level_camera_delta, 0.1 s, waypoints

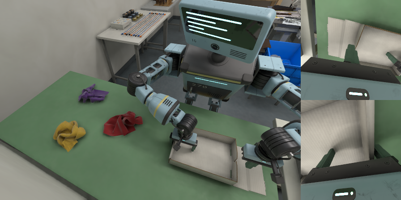R 133 737 338, 1 100 0, -94 1 35, 106. L 379 637 200, 1 100 0, -94 1 35, 0. Base. Camera 751, -4 73 68, 100 5 0

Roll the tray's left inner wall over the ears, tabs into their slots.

R499512501503500504501 L573510487501500500500 B500500500
